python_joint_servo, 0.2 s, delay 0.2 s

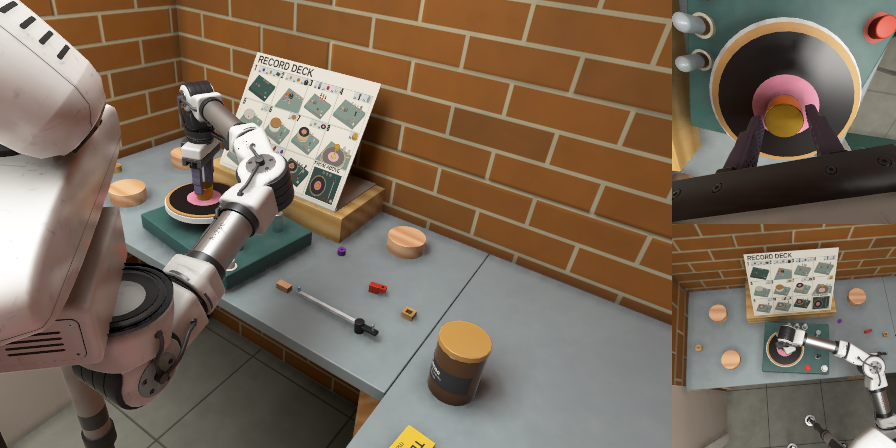R joints -47 108 -91 67 -74 95 139, 329 620 143, 0 3 -100, -41 -91 -2, 49. Torso joints 622. Base. Camera 370 -495 719, 23 82 -52, 97 -22 8
arm.servo_j([-0.824, 1.881, -1.592, 1.167, -1.289, 1.650, 2.425])
arm.gripper.move(0.049)
torso.move(0.622)
base.move(0.000, 0.000, 0.000)

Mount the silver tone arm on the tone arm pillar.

arm.servo_j([-0.743, 1.917, -1.559, 1.239, -1.257, 1.669, 2.452])
